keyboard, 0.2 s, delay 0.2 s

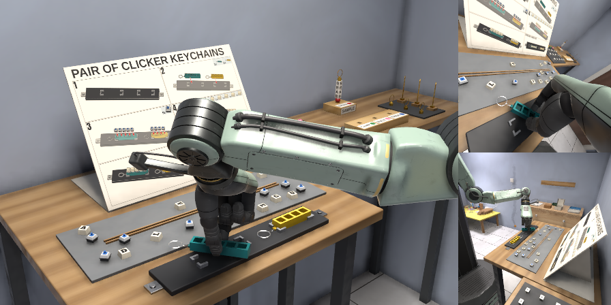R -16 447 718, 0 100 -1, 34 1 94, 7, tips 19 37 148, 21 73 150, 8 53 81, -14 49 73. Base. Camera 486, 0 38 93, 100 0 0

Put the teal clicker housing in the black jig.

> d1 r6 w1 k3 q16 j1 x7 middle 0 0 -2 ring 0 1 -2
